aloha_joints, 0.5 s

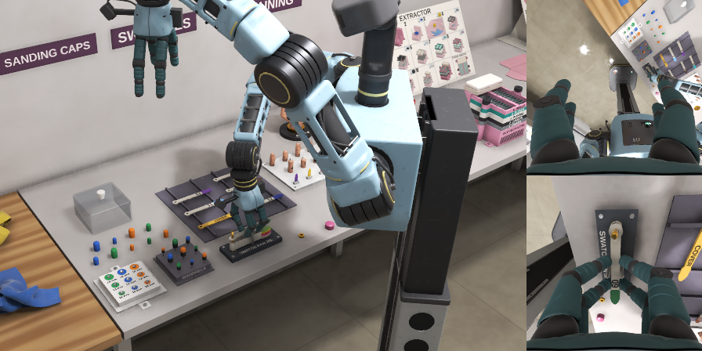R joints 81 50 -117 124 -109 67 -51, 304 -161 58, -11 0 -99, 64 -76 -7, 7, tips 19 -10 131, 19 13 131, -19 13 130, -19 -10 130. L joints 154 6 -139 47 -23 115 -64, 454 141 624, 0 0 -100, 0 -100 0, 112, tips 19 66 131, 19 -66 131, -19 -66 131, -19 66 131. Torso joints 771. Base. Camera 187 1280 1168, 5 -84 -55, -100 -8 3
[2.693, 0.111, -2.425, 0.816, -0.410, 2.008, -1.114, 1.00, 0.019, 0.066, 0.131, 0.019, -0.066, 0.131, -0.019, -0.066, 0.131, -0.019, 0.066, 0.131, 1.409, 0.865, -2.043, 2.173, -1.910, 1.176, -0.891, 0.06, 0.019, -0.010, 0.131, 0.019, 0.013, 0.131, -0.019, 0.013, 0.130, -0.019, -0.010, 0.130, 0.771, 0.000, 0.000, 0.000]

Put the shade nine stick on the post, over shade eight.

[2.692, 0.111, -2.425, 0.815, -0.410, 2.008, -1.115, 1.00, 0.019, 0.066, 0.131, 0.019, -0.066, 0.131, -0.019, -0.066, 0.131, -0.019, 0.066, 0.131, 1.376, 0.865, -2.086, 2.223, -2.115, 1.155, -0.780, 0.00, 0.019, 0.000, 0.127, 0.019, -0.003, 0.124, -0.019, -0.001, 0.124, -0.019, 0.004, 0.124, 0.771, 0.000, 0.000, 0.000]
